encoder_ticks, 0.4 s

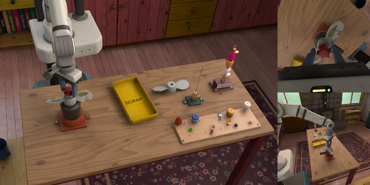R joints 6 24 95 -1 60 49, 599 -74 189, 1 0 -100, -81 -58 -1, 49. Torso joints 416. Camera 1519 -212 1176, -61 30 -73, 36 93 7
2116,2324,3126,2039,2736,2604,49,416

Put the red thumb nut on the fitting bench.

2117,2324,3125,2041,2738,3196,49,416
